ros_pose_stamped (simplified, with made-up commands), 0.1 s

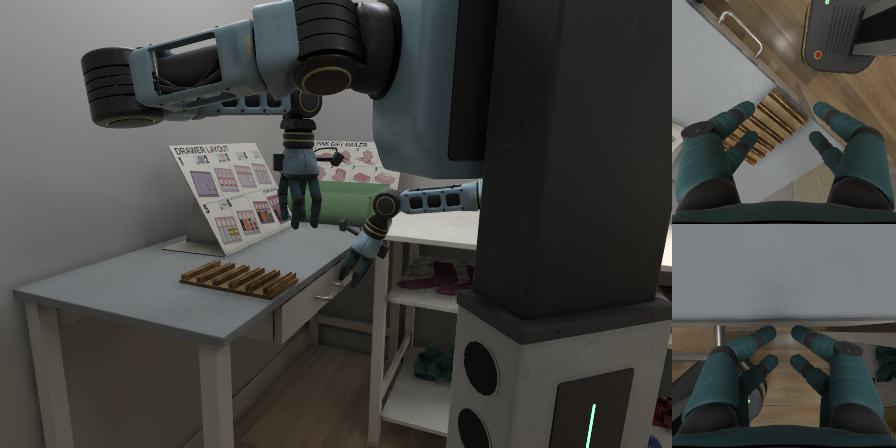R 517 19 17, 26 32 -91, 76 -65 -1, 14, tips 18 -15 131, 19 15 131, -19 15 131, -19 -15 131. L 338 200 219, 0 0 -100, -100 -5 0, 59, tips 19 37 131, 19 -38 131, -19 -38 131, -19 37 131. Base. Camera -451 391 384, 92 -31 -21, -32 -95 2
right_pose: {position: {x: 0.5175, y: 0.0186, z: 0.0166}, orientation: {x: -0.887, y: -0.410, z: -0.191, w: 0.092}}
right_gripper: {position: 0.0144}
right_thumb: {thumb_x: 0.0182, thumb_y: -0.0153, thumb_z: 0.1311}
right_index: {index_x: 0.0186, index_y: 0.0153, index_z: 0.1306}
right_middle: {middle_x: -0.0186, middle_y: 0.0149, middle_z: 0.1311}
right_ring: {ring_x: -0.0186, ring_y: -0.0146, ring_z: 0.1313}
left_pose: {position: {x: 0.3380, y: 0.1999, z: 0.2192}, orientation: {x: 0.726, y: -0.687, z: 0.001, w: 0.000}}
left_gripper: {position: 0.0588}
left_thumb: {thumb_x: 0.0188, thumb_y: 0.0375, thumb_z: 0.1307}
left_index: {index_x: 0.0186, index_y: -0.0376, index_z: 0.1309}
left_middle: {middle_x: -0.0186, middle_y: -0.0376, middle_z: 0.1309}
left_ring: {ring_x: -0.0186, ring_y: 0.0371, ring_z: 0.1306}
base: {forward: 0.0000, left: 0.0000, turn_left: 0.000}

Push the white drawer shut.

right_pose: {position: {x: 0.5201, y: 0.0222, z: 0.0172}, orientation: {x: -0.886, y: -0.411, z: -0.193, w: 0.094}}
right_gripper: {position: 0.0129}
right_thumb: {thumb_x: 0.0184, thumb_y: -0.0152, thumb_z: 0.1311}
right_index: {index_x: 0.0186, index_y: 0.0138, index_z: 0.1308}
right_middle: {middle_x: -0.0186, middle_y: 0.0152, middle_z: 0.1312}
right_ring: {ring_x: -0.0186, ring_y: -0.0149, ring_z: 0.1314}
left_pose: {position: {x: 0.3381, y: 0.1996, z: 0.2192}, orientation: {x: 0.726, y: -0.687, z: 0.001, w: 0.001}}
left_gripper: {position: 0.0589}
left_thumb: {thumb_x: 0.0188, thumb_y: 0.0373, thumb_z: 0.1307}
left_middle: {middle_x: -0.0186, middle_y: -0.0380, middle_z: 0.1309}
left_ring: {ring_x: -0.0186, ring_y: 0.0371, ring_z: 0.1307}
base: {forward: -0.0001, left: -0.0001, turn_left: 0.000}
